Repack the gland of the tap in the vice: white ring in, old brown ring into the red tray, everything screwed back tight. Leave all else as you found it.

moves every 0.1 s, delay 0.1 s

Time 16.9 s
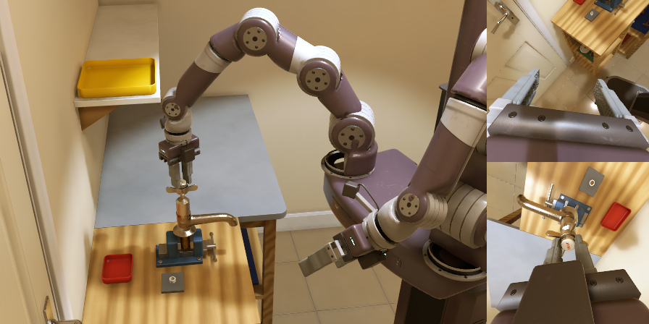C532 R456715570500600500430500428026e505609562 L533686457438575524569536563094e601588467

R501496499500469501500
R501496499500489501500
hold
hold
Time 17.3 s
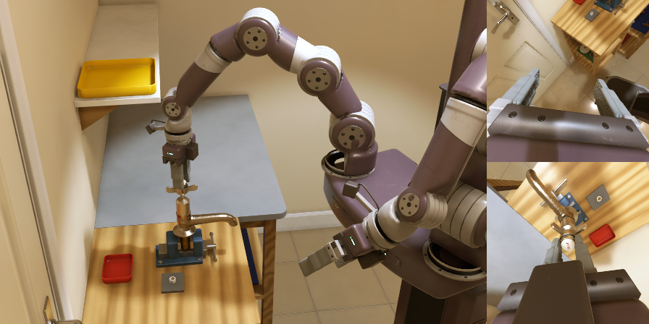C532 R456715571500600500462500407026e505609562 L533686457438575524569536563094e601588467

R501496499500500500510
R501496499500500500508
hold
hold
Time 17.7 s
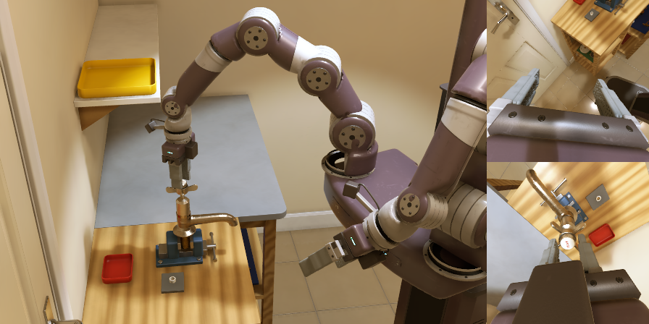C532 R456715570500600500462500407034e506609562 L533686457438575524569536563094e601588467

R502500500500512500500
R502500500500534500500
R501499500500549500500
R501499500500554500500
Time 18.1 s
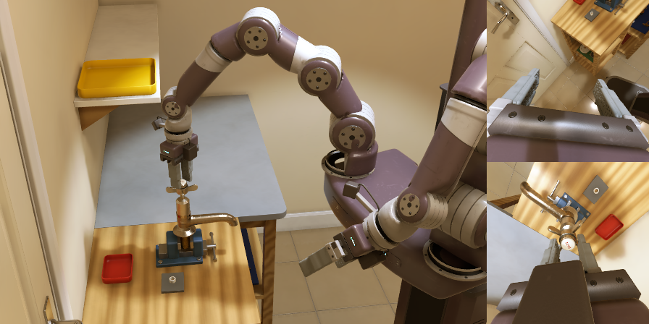C532 R456715570500600500434500425034e506609562 L533686457438575524569536563094e601588467

R502499500500555500500
R501499500500553500500
R501499500500554500500
R501500499500554500500
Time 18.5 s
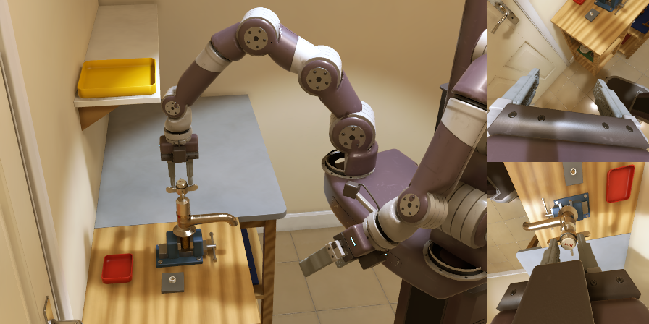C532 R456715570500600500401500489034e506609562 L533686457438575524569536563094e601588467

R501500499501554500500
R501499500501553500500
R501499500500554500500
R501499500500554500500
